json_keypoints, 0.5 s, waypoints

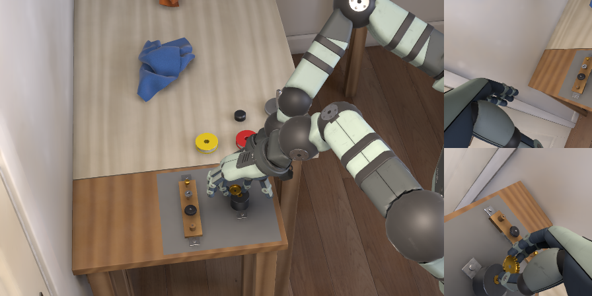R 534 -53 66, 1 0 -100, 93 37 1, 23, tips 13 21 105, 20 56 105, 5 57 105, -9 35 51. L 477 128 319, 0 0 -100, -100 0 0, 81, tips 13 10 103, 18 -89 104, 3 -89 105, -11 -90 102. Base. Camera 309 871 1327, 17 -63 -76, -97 -24 -2
{"right": {"points": [532.7, -54.1, 186.1, 513.7, -61.3, 65.9, 553.3, -45.7, 66.3], "thumb": [12.8, 21.3, 104.7], "index": [20.1, 55.7, 105.2], "middle": [5.1, 57.2, 104.9], "ring": [-8.7, 35.0, 51.3]}, "left": {"points": [477.6, 127.9, 439.0, 427.2, 128.0, 319.1, 527.8, 128.0, 319.0], "thumb": [12.6, 10.3, 103.3], "index": [17.8, -89.0, 104.3], "middle": [3.4, -89.5, 105.3], "ring": [-10.6, -90.1, 102.1]}, "base": [0.0, 0.0, 0.000]}

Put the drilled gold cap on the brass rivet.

{"right": {"points": [523.6, -64.7, 180.4, 511.4, -69.6, 60.3, 538.1, -59.3, 60.5], "thumb": [12.7, 26.6, 103.9], "index": [19.7, 52.7, 104.6], "middle": [5.1, 55.0, 104.3], "ring": [-8.7, 35.1, 51.4]}, "left": {"points": [478.0, 129.0, 438.6, 427.7, 129.1, 318.6, 528.3, 129.2, 318.6]}}
